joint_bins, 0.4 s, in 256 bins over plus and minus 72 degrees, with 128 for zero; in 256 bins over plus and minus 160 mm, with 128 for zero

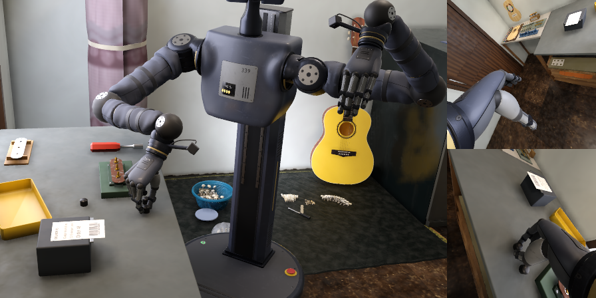R joints 64 20 -75 98 30 -92 79, 573 -38 18, 0 0 -100, 98 -17 0, 6, tips 16 31 124, 16 60 125, 7 45 62, -10 43 56, -22 42 51. L joints 20 92 29 117 97 -99 29, 374 410 346, 0 0 -100, -100 0 0, 96, tips 15 12 123, 21 -106 124, 4 -106 125, -13 -107 122, -28 -104 102. Torso joints 587. Camera 1607 669 740, -83 -39 -40, -45 89 6

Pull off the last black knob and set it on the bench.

127 128 128 128 128 129 128 0 128 124 129 127 132 129 128 127 130 127 128 129 129 128 129 128 128 128 128 128 128 128 255 128 128 128 128 128 128 128 128 128 128 128 128 128 128 128 128
